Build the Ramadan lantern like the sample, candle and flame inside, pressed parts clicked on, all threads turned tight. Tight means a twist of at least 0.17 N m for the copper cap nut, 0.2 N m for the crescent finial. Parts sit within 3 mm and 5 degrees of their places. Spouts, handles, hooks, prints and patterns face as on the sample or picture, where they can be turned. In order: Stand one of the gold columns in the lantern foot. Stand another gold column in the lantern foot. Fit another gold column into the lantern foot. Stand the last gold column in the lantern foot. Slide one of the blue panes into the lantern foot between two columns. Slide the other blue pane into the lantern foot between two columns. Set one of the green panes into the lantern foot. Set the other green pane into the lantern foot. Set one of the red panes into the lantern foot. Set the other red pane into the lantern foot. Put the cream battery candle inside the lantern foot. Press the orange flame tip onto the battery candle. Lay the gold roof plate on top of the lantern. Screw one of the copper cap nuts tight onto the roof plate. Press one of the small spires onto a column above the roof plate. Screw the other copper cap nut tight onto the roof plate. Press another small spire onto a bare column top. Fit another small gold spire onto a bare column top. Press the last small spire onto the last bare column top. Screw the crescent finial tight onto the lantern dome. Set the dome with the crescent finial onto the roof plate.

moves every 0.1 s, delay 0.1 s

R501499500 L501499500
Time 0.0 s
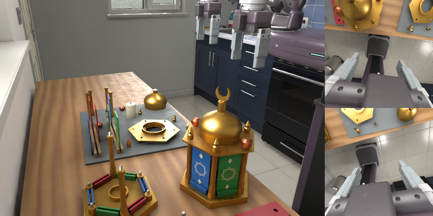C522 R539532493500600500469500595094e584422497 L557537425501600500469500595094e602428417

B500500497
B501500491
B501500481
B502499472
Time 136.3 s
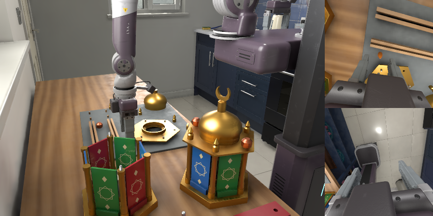C522 R625532556500600500592499539094e634423511 L472598436500600500464500593048e485473439

hold
hold
hold
hold
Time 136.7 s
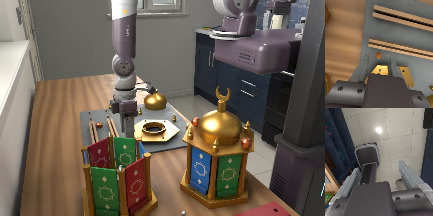C522 R625532556500600500592499539094e634423511 L472599436500600500465500594048e485473439

L501500499
hold
hold
hold
L502503500500500500481
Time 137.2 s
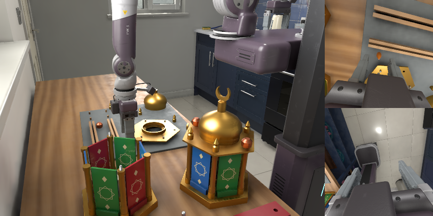C522 R625532556500600500592499539094e634423511 L472599436500600500465500594048e485474439

L502508501
L502515501
L502520501
L501517500
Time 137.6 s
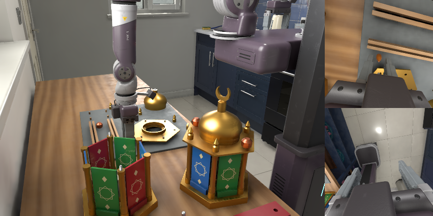C522 R625532556500600500592500539094e634423511 L472604436501600500465500594029e484477439

L501511500500500501500
L501505500
hold
hold
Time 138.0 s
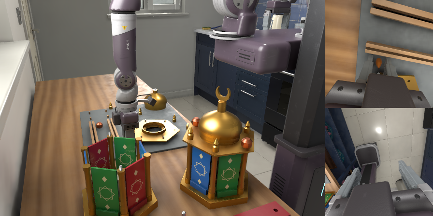C522 R625532556500600500592499539094e634423511 L472609436500600500465500594029e483483439

hold
L501499500500500500471
hold
hold
hold
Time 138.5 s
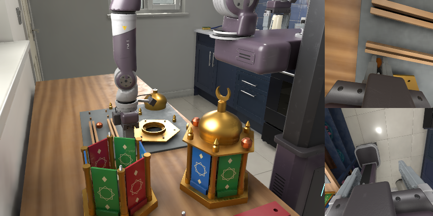C522 R625532556500600500592499539094e634423511 L472609436500600500465500594014e483483439

L501496500
L501492499
L501485494
L501477487
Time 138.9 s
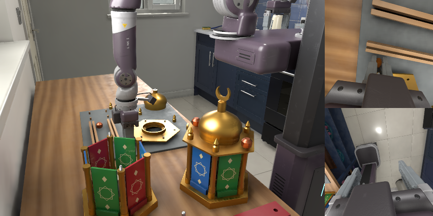C522 R625532556500600500592499539094e634423511 L472607436500600500465500594013e483481439

L501469480
L501462474
L501457471
L501455469
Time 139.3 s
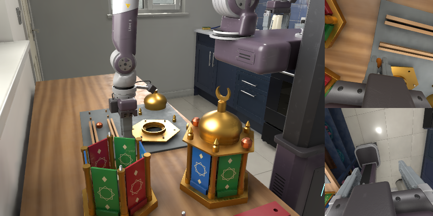C522 R625532556500600500592499539094e634423511 L472592427499600500465500594013e488470433

L501455469
L501455469
L502457467
L505461463
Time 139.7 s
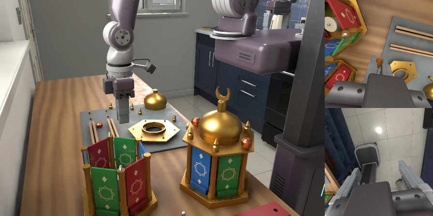C522 R625532556500600500592499539094e634423511 L473573414499600501465499594013e497454426

L510470458
L515481452
L515496450
L512512451
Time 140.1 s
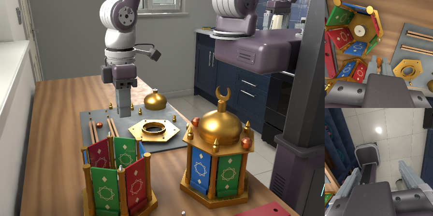C522 R625532556500600500592500539094e634423511 L477563395499600501465499594013e506446419

L503526458
L493537470
L487540480
L487537486
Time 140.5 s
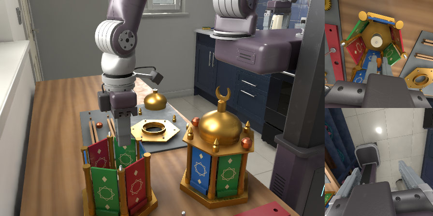C522 R625532556500600500592500539094e634423511 L478572381500600501465499594013e505457407

L490527491
L494518495
L498509498
L499503499
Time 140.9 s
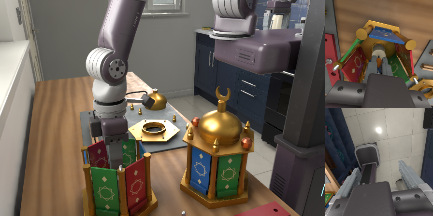C522 R625532556500600500592500539094e634423511 L473585376500600501465499594013e501469402

L500500500
hold
hold
hold
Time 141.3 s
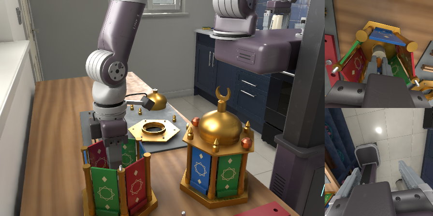C522 R625532556500600501592499539094e634423511 L473586375500600500465500594013e500471402

hold
hold
L501499502
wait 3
L502503501
L503507501
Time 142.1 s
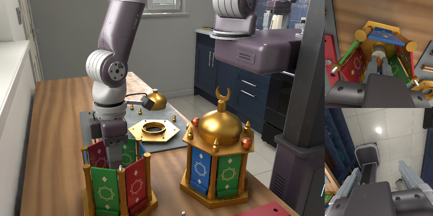C522 R625532556500600501592499539094e634423511 L473586376500600500465500594013e500470402

L503508501
L502507501
L501507501
L501508501
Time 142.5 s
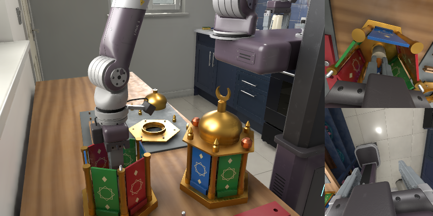C522 R625532556500600501592499539094e634423511 L474589376500600500465500594013e500473401

L501511501
L501514501
L501517501
L501518501
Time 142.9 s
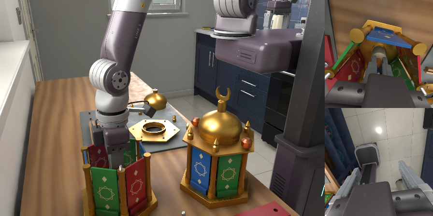C522 R626532556500600500592500539094e634423511 L474591376499600500465500594013e499475401

L501519501
hold
hold
L501517502
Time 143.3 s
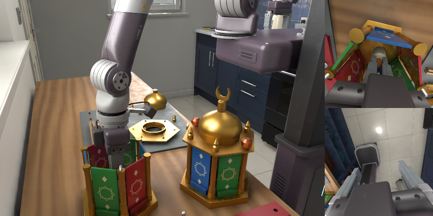C522 R626532557500600500592500539094e634423511 L474591376499600500465500594013e499476401

L501509502
L501501501
L501499501
hold
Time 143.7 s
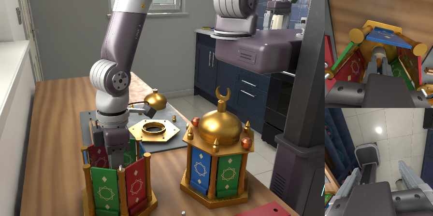C522 R625532556500600500592500539094e634423511 L474591376499600500465500594013e500474401

hold
hold
hold
hold
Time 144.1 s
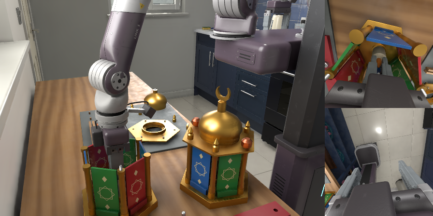C522 R625532556500600501592500539094e634423511 L474591376500600500465500594013e500474401

L501499501500499500510
hold
hold
L501499501
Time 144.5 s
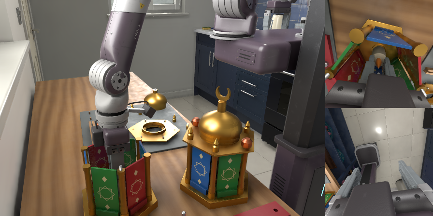C522 R625532556500600501592499539094e634423511 L474591376500600500464500593023e500474401

L501497501
L501493501
L501484500
L500473500
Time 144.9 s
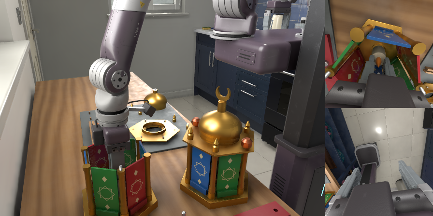C522 R625532556500600501592499539094e634423511 L474590376500600500464500593023e500473401

L501463501
L502454503500498499500
L505456513500497499500
L510468530500497500500
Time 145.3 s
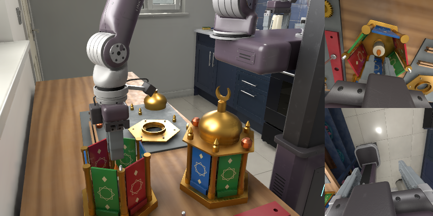C522 R625532556500600501592499539094e634423511 L474575376500600500463500593023e503461405

L514481543501497500500
L517492550501497499500
L518499552501497499500
L518504553501497500500
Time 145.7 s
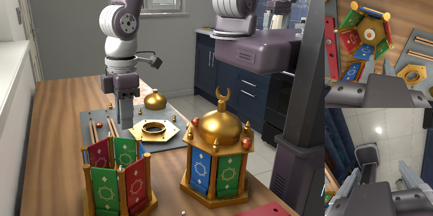C522 R625532556500600501592499539094e634423511 L479566392500600500459500591023e507449415

L518509552501497500500
L517515550501498500500
L516522548501498500500
L516528545501497500500
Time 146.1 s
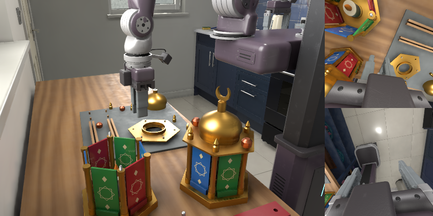C522 R625532556500600501592499539094e634423511 L485569411500600500456500590023e506447426

Re500499500 L515532543501497500500e486525522
Re500499501 L514534541500497500500e494530527
Re500499501 L514534540500497500500e507533532
L513532539
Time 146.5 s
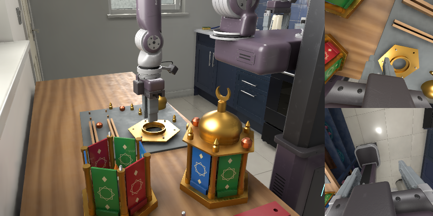C522 R625532556500600501592499539094e634423511 L491583432500600500452500587023e499457435

L512529536501498500500
L510525530501498500500
L508519523501498500500
L505512515
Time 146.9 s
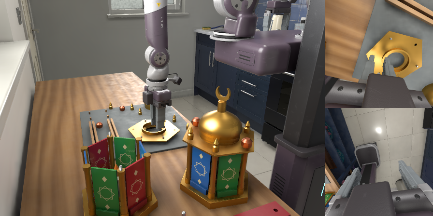C522 R625532556500600500592499539094e633422511 L496596447500600500449501586023e503470448

L502506508
hold
hold
hold
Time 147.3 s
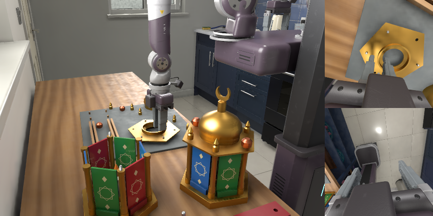C522 R625532556500600500592499539094e633422512 L498600451500600500448500585023e506473451

hold
hold
L500500499
hold
hold
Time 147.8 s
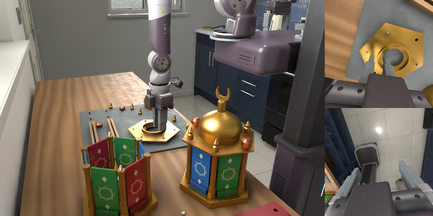C522 R625532556500600500592500539094e634422512 L497600451500600500448500585023e507473451

L500500500
hold
hold
L501504500500500500505
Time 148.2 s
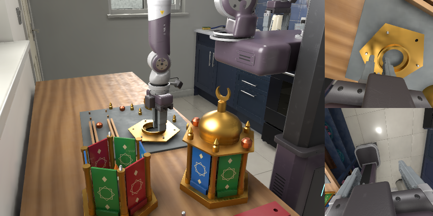C522 R625532556500600500592500539094e634422512 L497600451500600500448500585023e506474451

L501509500
L501511500
L501511500
hold
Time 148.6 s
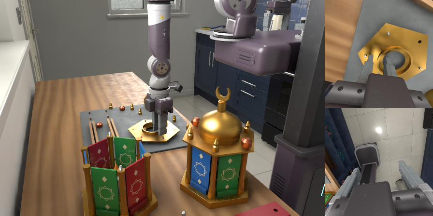C522 R625532556500600500592500539094e634422512 L497603451500600500448500585028e506477451

L500501500
hold
hold
L501499500500500501472
hold
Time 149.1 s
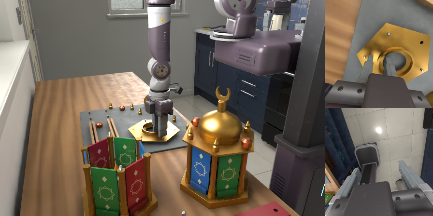C522 R625532556500600500592500539094e634422512 L497605451500600500448500585028e506479451

hold
hold
hold
L500495499
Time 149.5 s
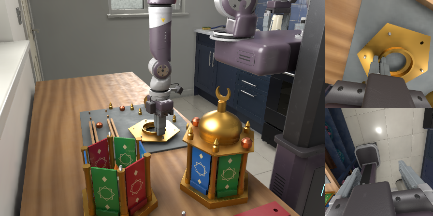C522 R625532556500600500592500539094e634422512 L497605451500600500448500585006e507479451

L499489497500502500500
L496480491500507500500
L492471483500513500500
Re500499500 L489464476500518500500e490465480
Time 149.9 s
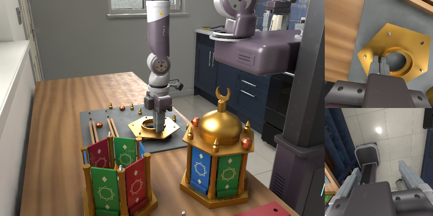C522 R625532556500600500592500539094e634422512 L496599449500600500454500589006e506475450

Re499499500 L488457471500521500500e488459476
Re500501500 L487454470500522501500e493458477
L487455469500522500500
L486457468500523500500
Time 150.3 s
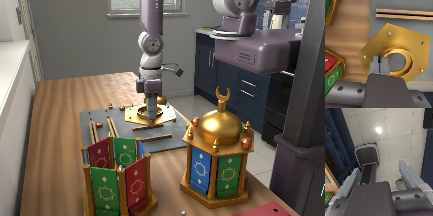C522 R625532556500600500592500539094e633422512 L491581437500600500485500599006e503458441

L485459465499524501500
L483467460499524501500
L480475454500525500500
L477485451500524500500
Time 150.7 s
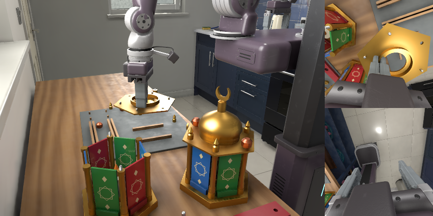C522 R625532556500600500592500539094e634423511 L484566421500600500521500598006e509446433

L477494451499523500500
L481500457499520501500
L486503467500517501500
L492506481500512500500
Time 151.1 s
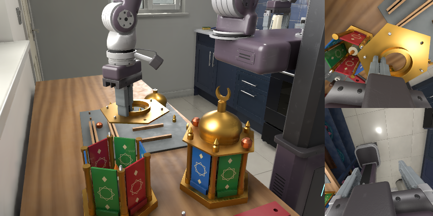C522 R625532556500600500592500539094e634423511 L476565403500600500549500587006e507448423

L497507492499507500500
L499504499499504500500
hold
L501498501
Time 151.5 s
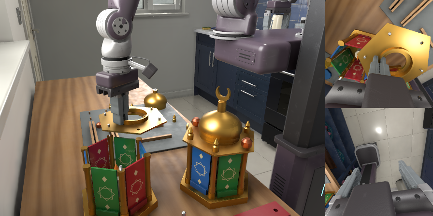C522 R625532556500600500592500539094e634423511 L474568398500600499560501580006e505452420

hold
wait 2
L501497501501500500500
L502497501
hold
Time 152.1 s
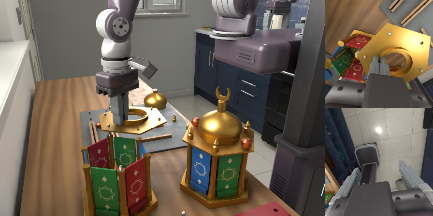C522 R625532556500600501592499539094e634423511 L474568398500600499560501580006e505452420

hold
hold
L500497496501500499500
L499497489
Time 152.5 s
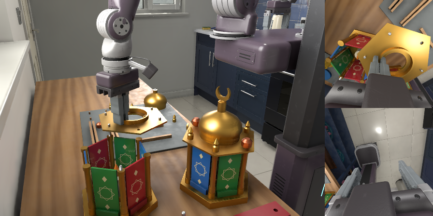C522 R625532556500600500592499539094e634423511 L474568398500600500560500580006e505452420

L496498478
L493498468501499500500
L492498459
L491498454500499500500
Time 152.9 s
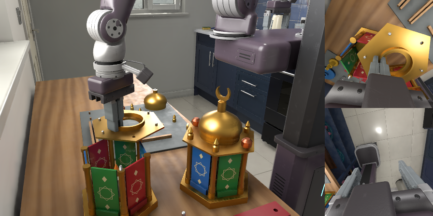C522 R625532556500600500592500539094e634423511 L472568387501600502560498580006e505455414

L491498456500499500500
L493498463500499500500
L496502477500499500500
L498505490
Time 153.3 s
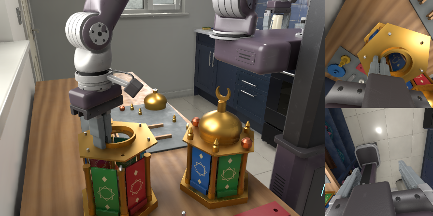C522 R625532556500600500592500539094e634423511 L468569369501600502559498581006e504463405

L500503498
L501499501
hold
hold
hold
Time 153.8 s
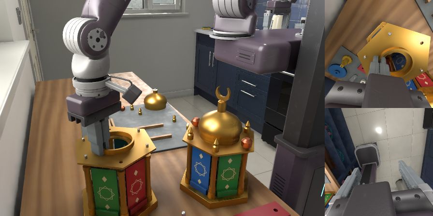C522 R625532556500600500592499539094e634423511 L468570367501600502558498581006e503466403

hold
L501499501
L500501501
L500502500
L501503500
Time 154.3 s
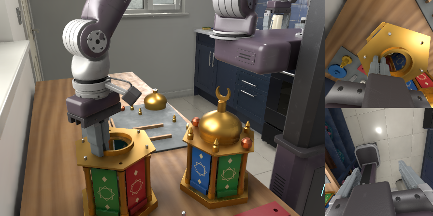C522 R625532556500600501592499539094e634423511 L468571367501600502559498581006e503466403

L501503501
L501503502
L501503502
L501503501
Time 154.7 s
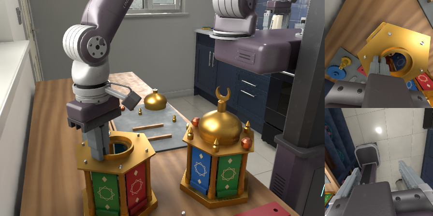C522 R625532556500600501592499539094e634423511 L468574367501600502559498581006e502468402

L502503501
L501498501
hold
hold
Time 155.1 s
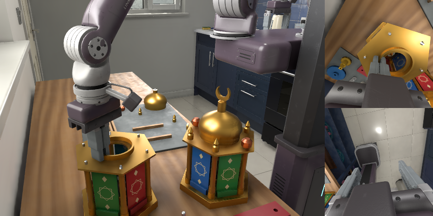C522 R625532556500600500592500539094e634423511 L468574367501600502559498581006e502468402

hold
hold
hold
L501499501500500500531
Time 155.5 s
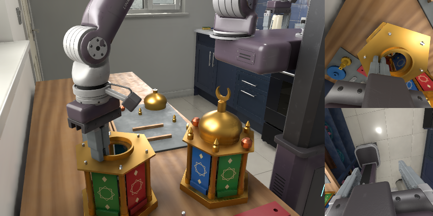C522 R625532556500600501592499539094e634423511 L468574367501600502559498581006e502468402

hold
hold
hold
hold
L501495501
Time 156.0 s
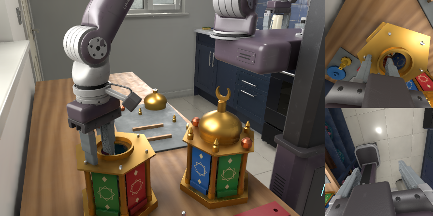C522 R625532556500600501592500539094e634423511 L468574367501600502559498581037e502468402

L501490501
L501485506499498500500
L500481513498496501500
L499484528499493501500
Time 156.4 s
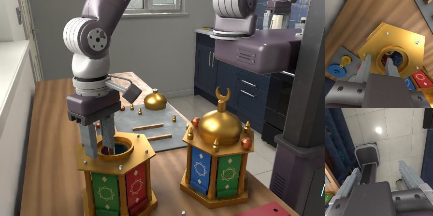C522 R625532556500600501592499539094e634423511 L468570369500600501557499582037e503465403

L498492543500491500500
L497498552500490500500
L497500556500490500500
L497500556501490500500
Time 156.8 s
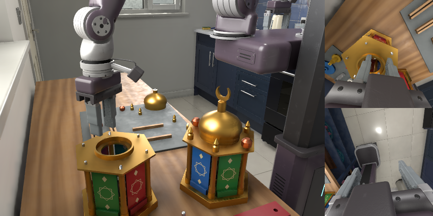C522 R625532556500600501592499539094e634423511 L466567387500600499546501589037e502457413

L497499556501490500500
L498499555501490500500
L498499555501490500500
L497500555501490500500
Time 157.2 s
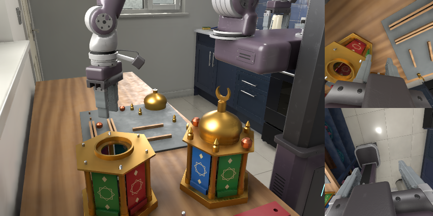C522 R625532556500600501592499539094e633423511 L464567410500600499532501595037e500453426

L497500556501490500500
L497503555501490500500
L498506555501489500500
L498510554501489500500
